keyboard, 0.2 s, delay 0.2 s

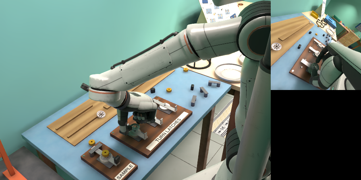R -30 686 746, 0 100 0, 66 0 75, 15, tips 24 40 155, 24 91 157, 9 63 94, -14 59 84, -31 57 76. Base. Camera 736, -2 57 82, 100 4 0

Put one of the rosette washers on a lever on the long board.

> f1 x15
